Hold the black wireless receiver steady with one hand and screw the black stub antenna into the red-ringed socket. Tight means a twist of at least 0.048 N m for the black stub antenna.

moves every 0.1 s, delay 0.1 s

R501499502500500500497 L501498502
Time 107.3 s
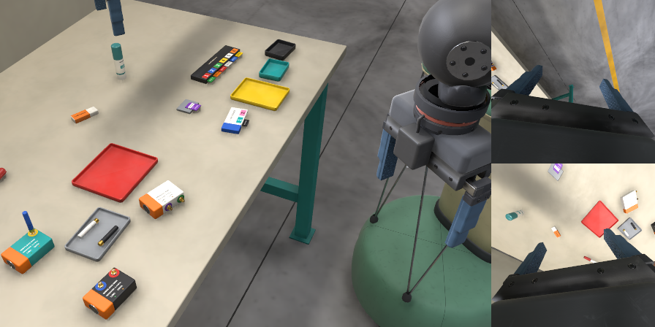C542 R435620490500600500547500412110e485581606 L553613360500600500547500412110e677577337

R501501499500503499500 L498500502501498499500
R502504495501508497491 L493503503502495498500
R504511488501515494500 L486507504504490496500
R506518480502523491488 L478512505506484494497
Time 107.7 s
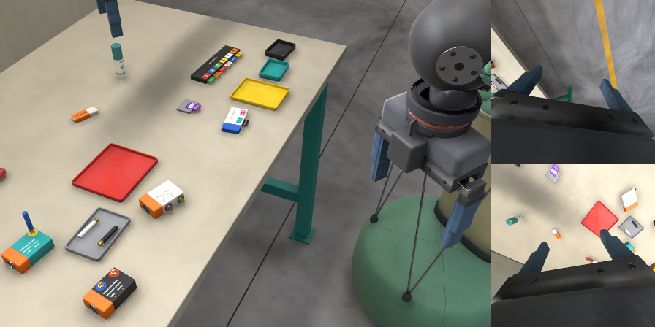C542 R435621488503600501540500408098e485581604 L551614360502600503552501415110e675576337

R508523473503531488500 L470516507508479492500
R510527467503537485488e491516460 L464519508510475491500e450497505
R510529464501540484500e492519464 L462520509511473490500
R510528463499540484488e493525470 L462519510511473491500
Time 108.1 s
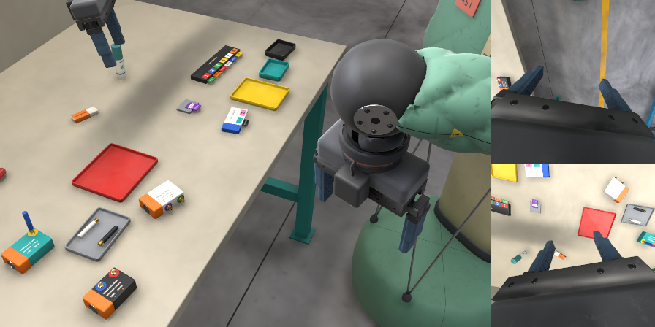C542 R439633475523597499493501400074e482586592 L537622362511598518577503436107e660575337

R511527462496540484500e494527477 L461519511512473493500
R510527461494540485488 L460519511513473495496
R508528459492541485500 L458519510514472496500
R506529458490541486487 L456520510515472498495
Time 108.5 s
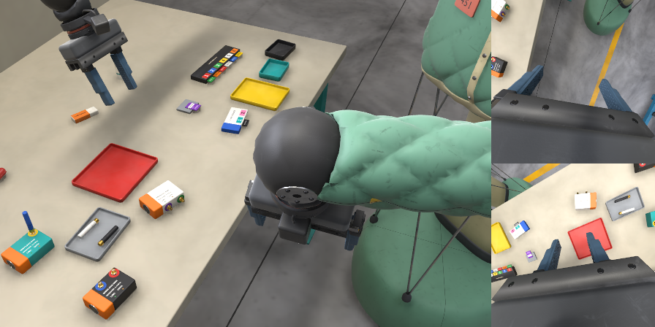C542 R443645458538589476438505422050e480595585 L520631366510591541596502473107e644578339

R505528458488541488500 L455520509515472500500e470523504
R503526458486540490489 L456519508515473501500e474523504
R502527459484541492500e501526504 L455518508515472502500e477524504
R501527461484540494494e500519501 L456518508515472504500e484516504
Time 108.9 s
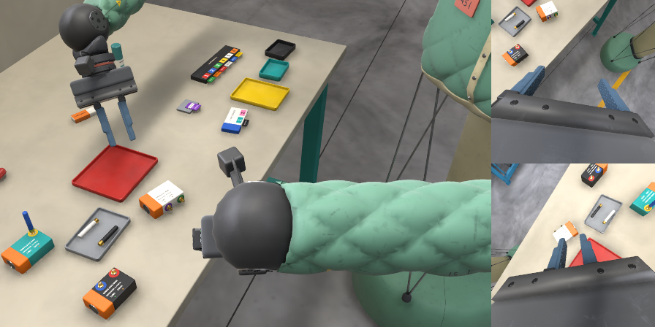C542 R445658439527576441405511470026e480607588 L500641368489579561599502515102e634586340

R500525466486535496500e499509494 L458517506513474505500e484527502
R500523473489528498500e498498486 L462515504511477506497e485532501
R500521478491524499500 L464515503510478507496e488534501
R501520483494519500500 L466513503509479508500e491535501
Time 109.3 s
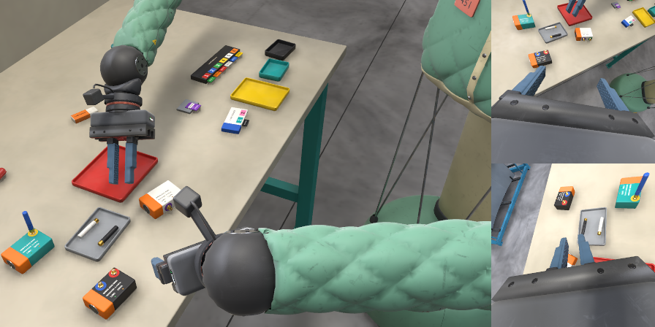C542 R444670425499563422402516515020e480608588 L482648370462565565587502549098e630595340

R501516488497514500500e499479472 L467513503508480508500e490539501
R501513492498510501497e499491474 L468512503508480508500e487534504
R502514495499508500497e499507482 L467518504508481507500e486533506
R501509497500506500497e499512485 L469520505507483507500e482536508
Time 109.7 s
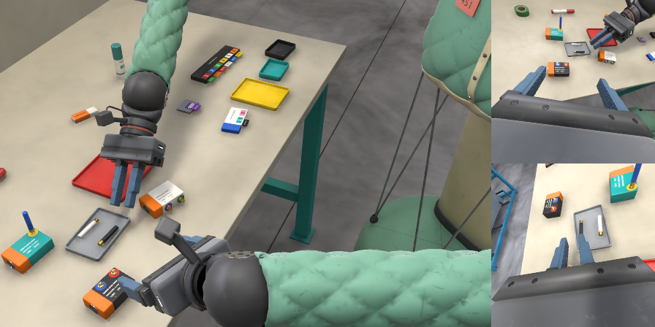C542 R444678420484559421407517532020e480597579 L468655371437552558569501573098e629607340

R501505500500504500500e499509487 L475522506505487505500e482538509
L484519505503492504500e486529508
R503498501 L491514504501496503500e488520507
L496508503e489514506
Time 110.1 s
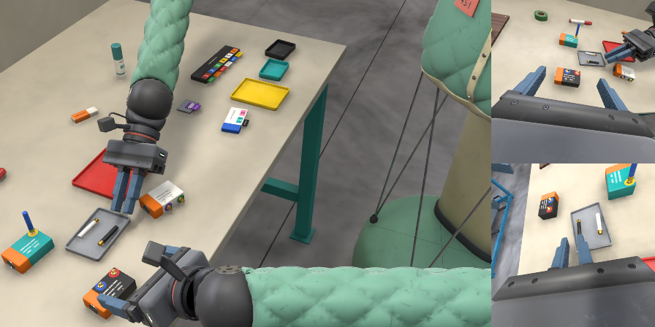C542 R444680419480559422409518537017e479600578 L458665372426544550556499583098e625619342

R503498501 Le489512506
hold
hold
L501499501500499500500
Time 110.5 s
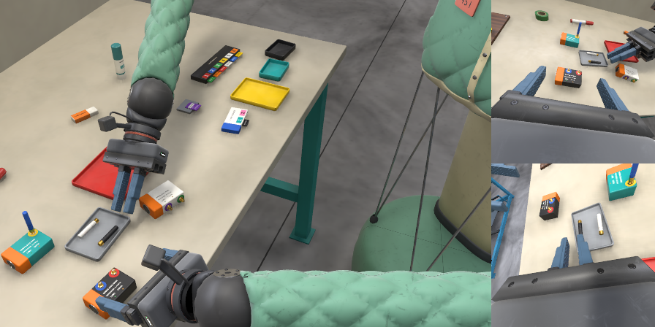C542 R444680419480559422409518537017e479600578 L457667373425544550556500583098e624621342

hold
hold
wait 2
L501497502
L501496502
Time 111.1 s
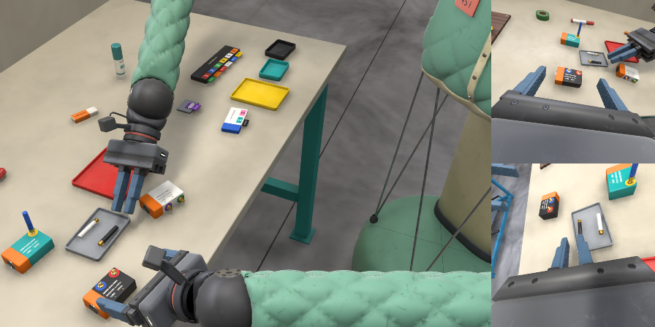C542 R444680419480559422409517537017e479600578 L457667373425544549555500584098e624621342

L501496502
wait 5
R502499501
R501500499
R500500497
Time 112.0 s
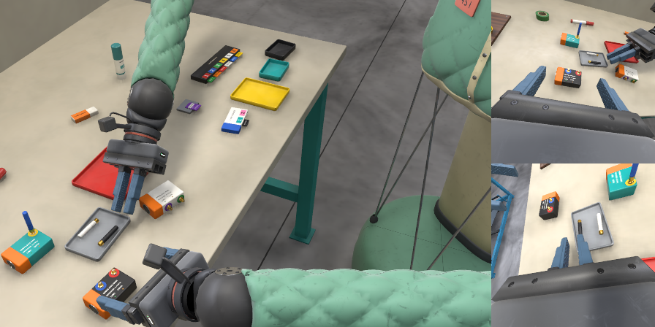C542 R444680419480559422409517537017e479600578 L457666373425544549555500584098e625621342

R500500496
R501500496
R501500497
R500500497
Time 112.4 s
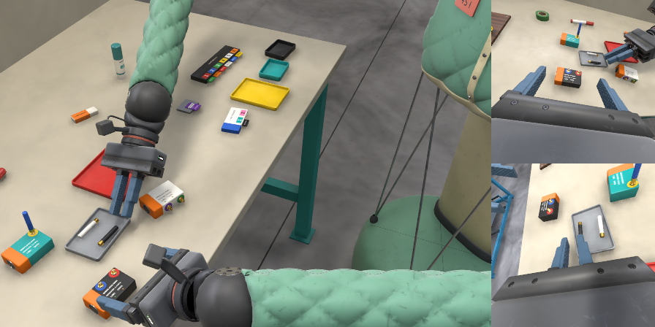C542 R444680417480559422409517537017e479600576 L457666373425544549555500584098e625621342

R500500497
R501500496
R501500497
R500499497
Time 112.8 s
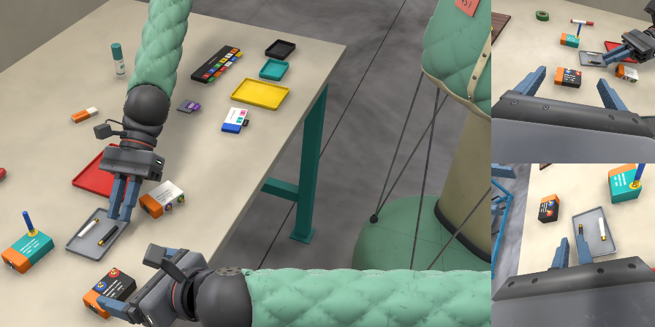C542 R443681415480559422409518537017e479601573 L457666373425544549555500584098e625621342

R500499497
R501500496
R501500496
R501500496
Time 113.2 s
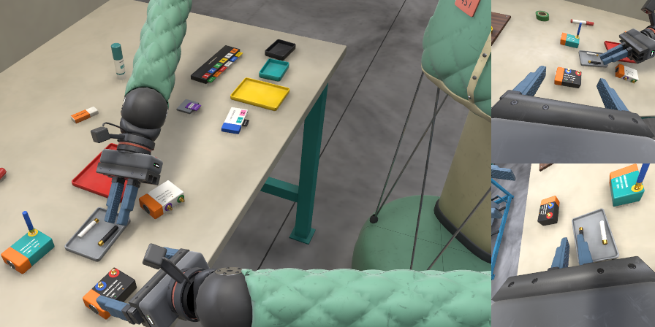C542 R442681412480559422409518537017e479601571 L457666373425544549555500584098e625621342

R500500497
R501501498
R502502500e500503486
R502503501
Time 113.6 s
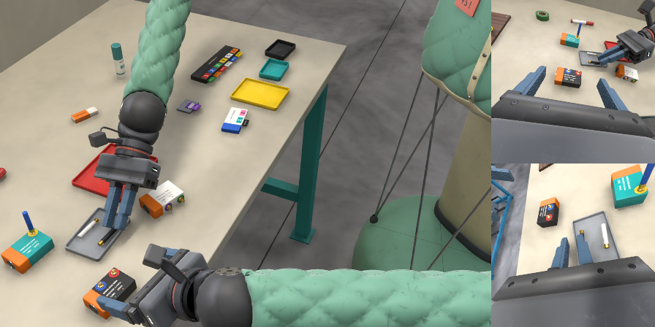C542 R442682410480559422409518537017e479601569 L457666373425544549555500584098e625621342

R502503501
R503504501
R503503501
R503503502
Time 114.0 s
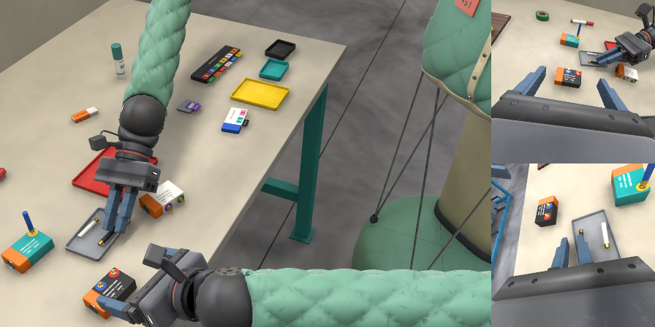C542 R441684410480559422409518537017e479602568 L457666373425544549555500584098e625621342

R503498502
hold
hold
hold
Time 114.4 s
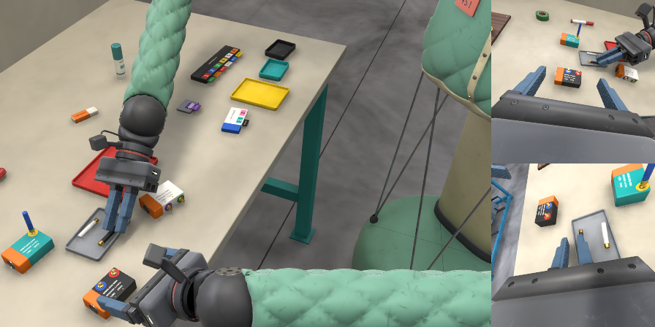C542 R441684410480559422409517537017e479602568 L457666373425544549555500584098e625621342

hold
hold
R502499502
R501500502
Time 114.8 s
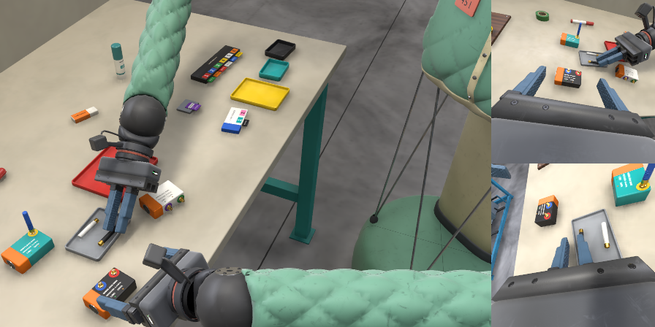C542 R442684410480559422409517537017e479602568 L457666373425544549555500584098e625621342

R499500503
R498500503
R498500504
R498500504
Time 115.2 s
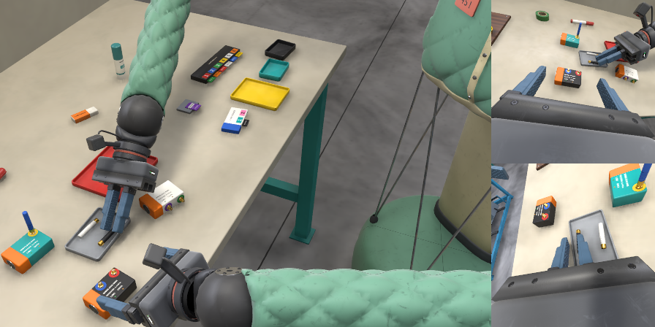C542 R440684411480559422409518537017e479602568 L457666373425544549555500584098e625621342

R497499504
R497499504
R497499504
R498500503
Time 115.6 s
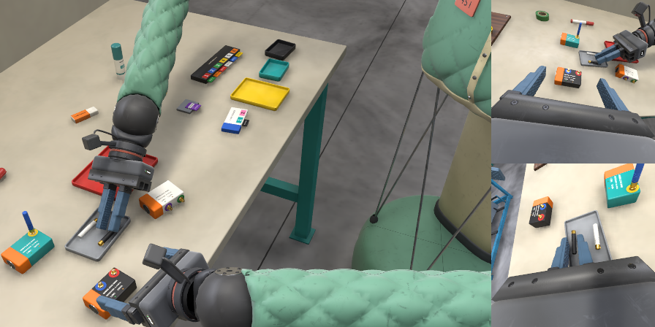C542 R438685412480559422409518537017e479601568 L457666373425544549555500584098e625621342

R500501502501500504500
R501502502504500509500e500504487
R501502502505501511500
R502502502504501510500
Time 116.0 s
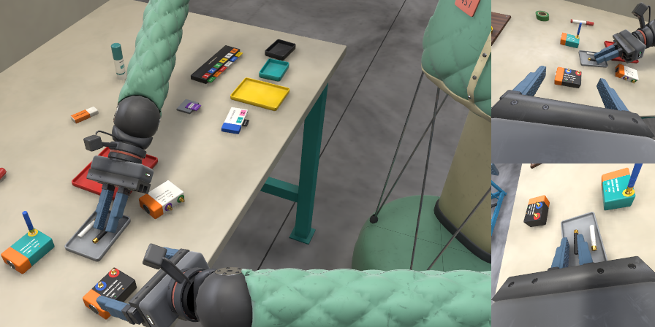C542 R436685412475560424407508537017e479601568 L457666373425544549555500584098e625621342

R502502502502500506500
hold
R501499501500500501500
R501499501500500501483
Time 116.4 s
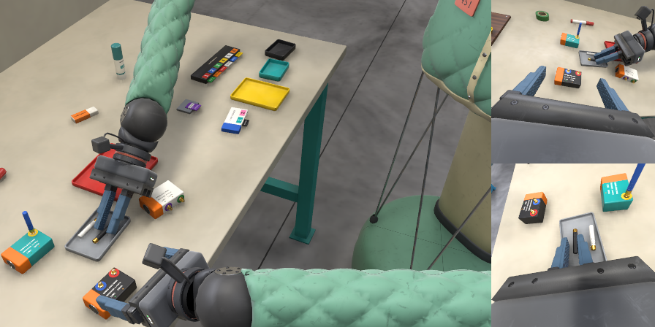C542 R436686412470560426407500537017e479606569 L457666373425544549555500584098e625620342

R501499501500500500500
hold
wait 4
R502499502
R503498503
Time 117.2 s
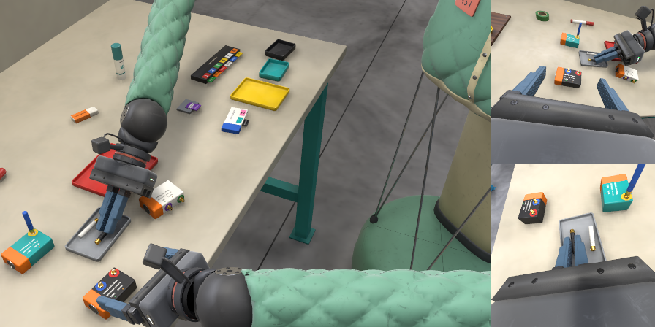C542 R436686412470560426407500537007e479606569 L457666373425544549555500584098e625620342

hold
hold
R502499501
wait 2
R501495502e500497489
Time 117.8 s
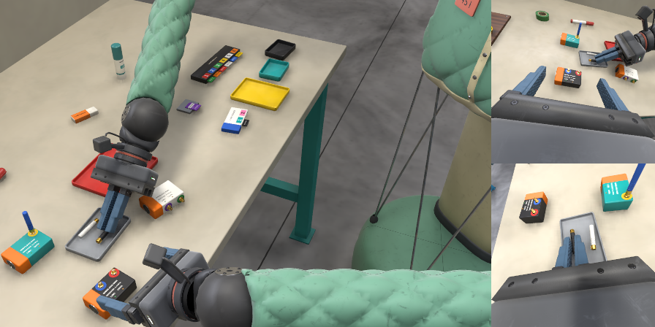C542 R437686413470560426407500537007e479606569 L457666373425544549555500584098e625621342

R501490502e500491490 L500499502e491505504
R502484501500499500500e502482489 L500499502e490510505
R503481501502497500500e502473484 L500500502e491511505
R504479500504494500500e503464479 L500498501
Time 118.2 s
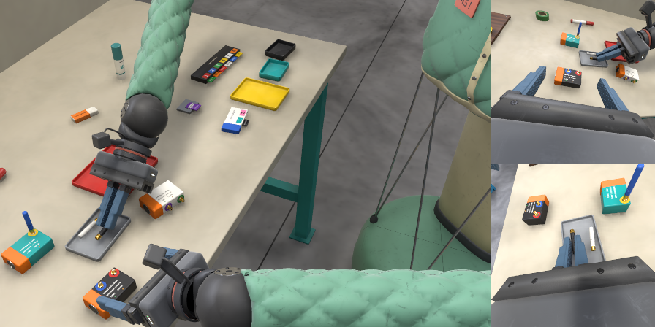C542 R437683413471560426407500537007e479603569 L457667373425544549555500584098e624621342

R505484499505491499500e504468477 L500500502
R504486498505490499500e503484482 L500500502
R505487497506488500500e499515494 L499500502
R507491497508485500500e495549502 L499500502
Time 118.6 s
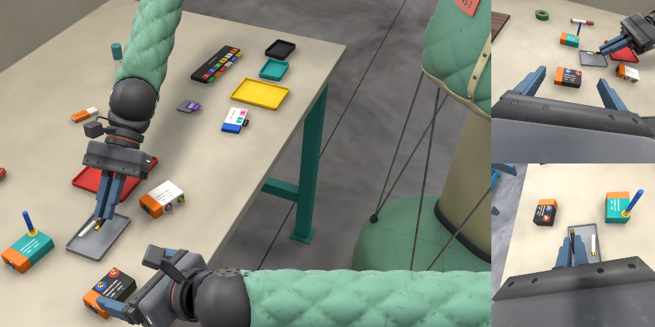C542 R438675412479565427403499526007e481587565 L457667373425544549555500584098e624621342

R507493498508483499500e495559499 Le490507505
R506493498510479499500e498552487 L499500502
R508492497512475500500e501532472 L499500501
R510492495514471501500 L500502501500499500500
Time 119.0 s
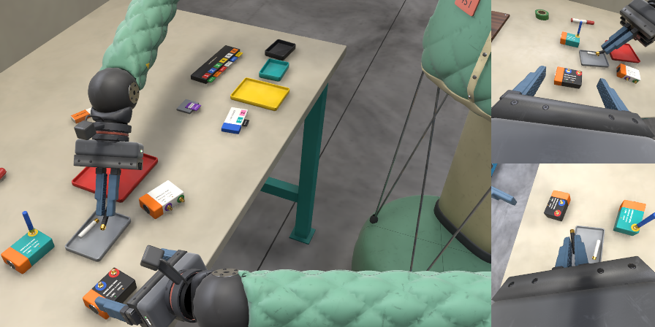C542 R440672410498574433400497500007e479604566 L456668373425544549555500584098e624622343

R509491495515470503500 L500501501
R507493496515470505500 L499501502
R506493497514470507500 L498502503
R504493497513471509500 L498502503
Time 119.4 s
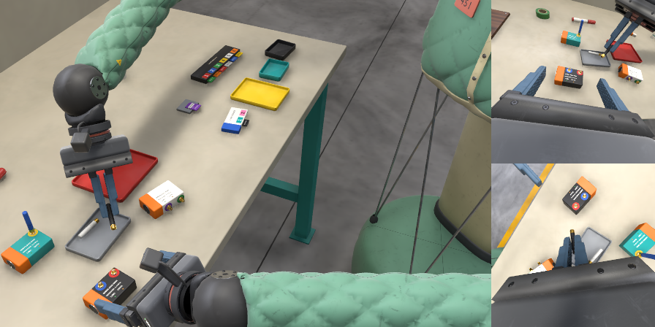C542 R443670408520587454409498458007e481606550 L456670373424544549554500584098e623622343

R503493497512471510500 L499501503
R503493497511471511500 L499501503
R502494497509471512500 L499502503
R501494496508471514500 L498502503
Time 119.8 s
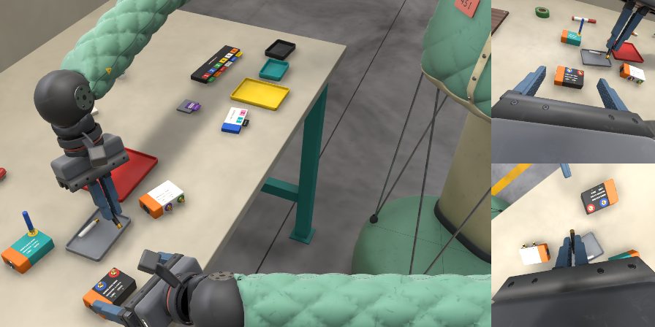C542 R445668406522595480437498423007e486601533 L455671374424544549554500584098e622623343

R501495496507471515500e513492462 L498502503
R500494495505471515500 L498502503
R500494494504471515500 L499501503
R500496494502471515500 L499502503
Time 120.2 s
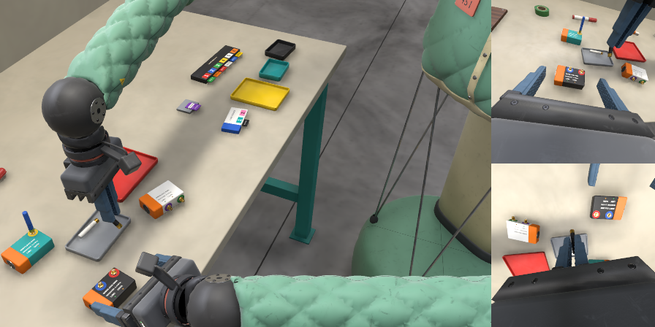C542 R445666403506600495477497403007e490595524 L454673375424544549554500584098e621624344

R500495492500471515500 L498501502
R500496491498472515500 L498501502
R501497490497471515500 L499501502500499500500
R501496490495471514500 L499502502
